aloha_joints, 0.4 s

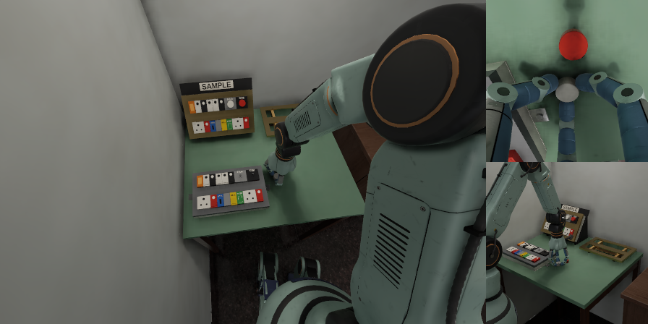R joints -18 26 119 -7 26 139, 373 133 16, 0 0 -100, -42 -91 0, 23, tips 0 -19 147, 17 9 147, -18 10 147. Torso joints 215. Base. Camera 42 219 666, 49 7 -87, 13 -99 0
[-0.317, 0.447, 2.080, -0.122, 0.453, 2.424, 0.16, 0.000, -0.019, 0.147, 0.017, 0.009, 0.147, -0.018, 0.010, 0.147, 0.215, 0.000, 0.000, 0.000]

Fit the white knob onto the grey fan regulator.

[-0.317, 0.445, 2.080, -0.121, 0.454, 2.423, 0.03, 0.000, -0.004, 0.140, -0.003, -0.001, 0.136, 0.001, -0.001, 0.136, 0.215, 0.000, 0.000, 0.000]
